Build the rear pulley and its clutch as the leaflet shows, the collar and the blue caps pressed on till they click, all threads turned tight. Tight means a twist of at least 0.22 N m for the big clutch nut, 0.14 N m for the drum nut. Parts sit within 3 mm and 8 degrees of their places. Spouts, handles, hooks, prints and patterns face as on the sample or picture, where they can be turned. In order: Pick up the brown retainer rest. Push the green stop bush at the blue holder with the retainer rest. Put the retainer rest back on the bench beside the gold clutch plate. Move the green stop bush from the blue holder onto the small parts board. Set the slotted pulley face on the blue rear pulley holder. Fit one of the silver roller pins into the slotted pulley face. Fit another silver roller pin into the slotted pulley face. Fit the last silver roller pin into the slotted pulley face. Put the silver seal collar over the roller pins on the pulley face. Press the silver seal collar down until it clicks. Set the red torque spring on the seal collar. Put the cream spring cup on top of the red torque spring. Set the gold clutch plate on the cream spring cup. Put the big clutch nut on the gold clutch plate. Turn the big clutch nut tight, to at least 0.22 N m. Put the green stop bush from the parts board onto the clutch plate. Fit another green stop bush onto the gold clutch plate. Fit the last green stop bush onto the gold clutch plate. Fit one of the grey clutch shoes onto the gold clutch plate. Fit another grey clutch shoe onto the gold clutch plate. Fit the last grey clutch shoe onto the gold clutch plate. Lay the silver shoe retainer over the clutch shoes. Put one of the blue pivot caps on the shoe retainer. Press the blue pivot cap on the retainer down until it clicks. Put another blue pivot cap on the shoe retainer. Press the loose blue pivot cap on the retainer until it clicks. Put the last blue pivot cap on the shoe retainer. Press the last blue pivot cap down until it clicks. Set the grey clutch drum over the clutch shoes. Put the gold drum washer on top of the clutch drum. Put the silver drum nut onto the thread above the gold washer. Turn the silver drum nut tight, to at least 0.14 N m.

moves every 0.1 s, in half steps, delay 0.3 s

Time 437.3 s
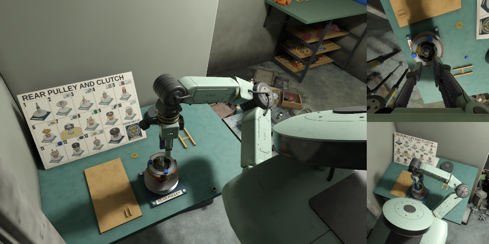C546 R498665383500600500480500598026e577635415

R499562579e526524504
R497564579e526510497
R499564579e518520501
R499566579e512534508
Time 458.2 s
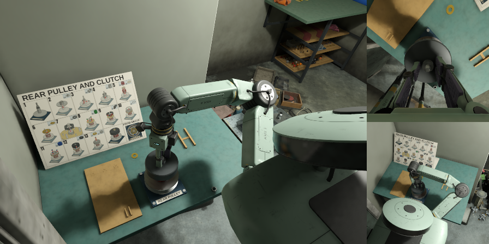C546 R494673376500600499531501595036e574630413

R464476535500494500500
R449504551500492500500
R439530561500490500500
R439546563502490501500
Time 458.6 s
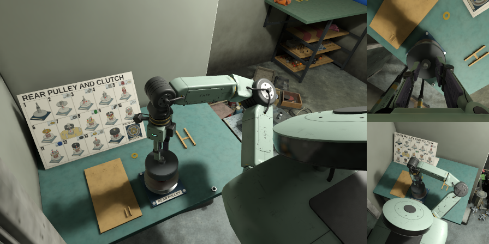C546 R490665380500600499529501596036e571628413

R445562556502490501500
R452574548502492501500
R455586545501492502500
R458592542501492502500
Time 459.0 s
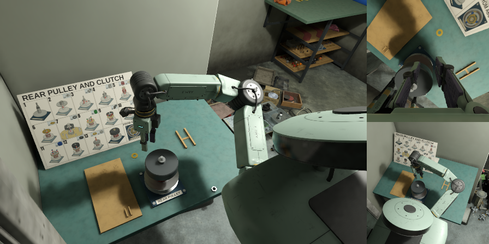C546 R477675393501600499522501598036e562634416

R463588539502494501500
R466580536502494501500
R473562527
R483538516499498502500
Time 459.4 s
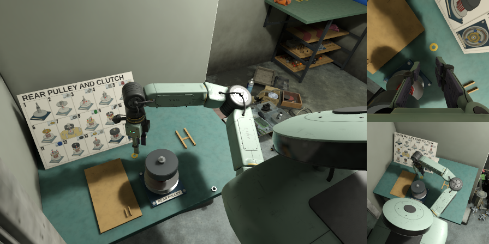C546 R468693403501600500517500599036e556644419

R492518506
R498506501
hold
hold
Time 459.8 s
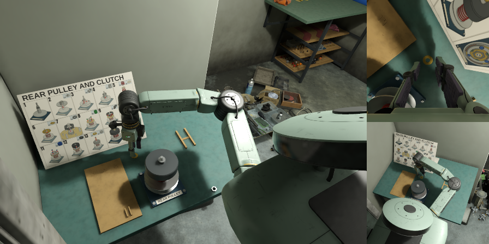C546 R464703407500600499515501599036e553649420

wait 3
R501506498
R501514498502498501500
R501524498
R501530498
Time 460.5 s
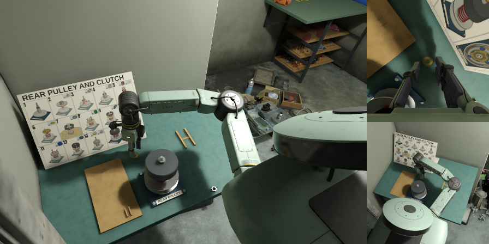C546 R464703407500600499515501599036e553649420

R500524500
R500514500
R502508501
hold
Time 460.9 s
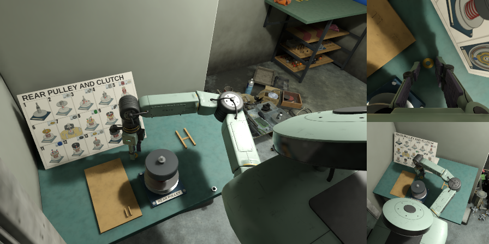C546 R464708406500600500514500599036e553652420

hold
R500504500500500500490
hold
hold
hold
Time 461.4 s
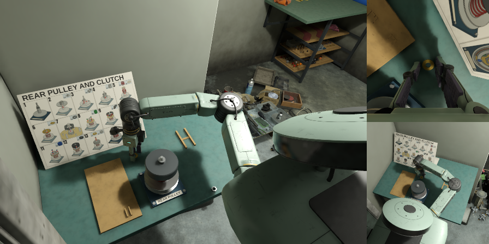C546 R464709406500600500514500599036e553652420

R500504500500500500497
hold
hold
hold
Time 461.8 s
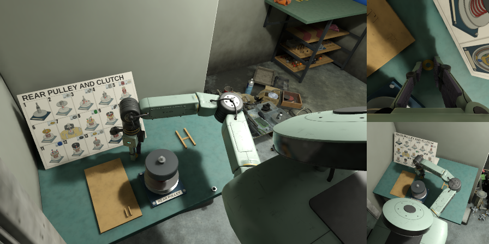C546 R464709406500600500514500599026e553652420

R502492499e500502500
R506478495e504494499
R512452487e509478497
R522428477e514464494
R530416470
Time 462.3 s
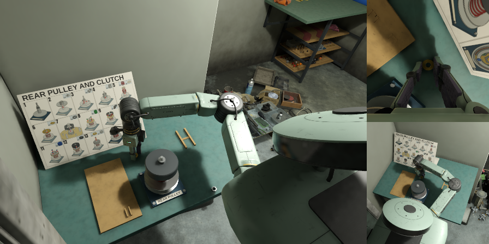C546 R465706405500600500514500599026e554652420

R536410465
R539406462
R539410462
R543414457
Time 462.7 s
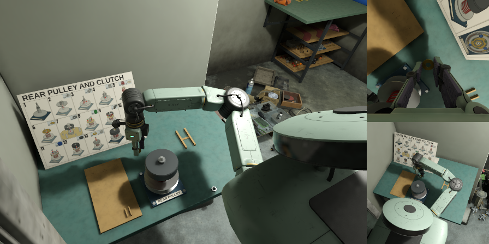C546 R471690400499600501514499599026e558643419

R549424450
R557438442
R561456437
R560476441
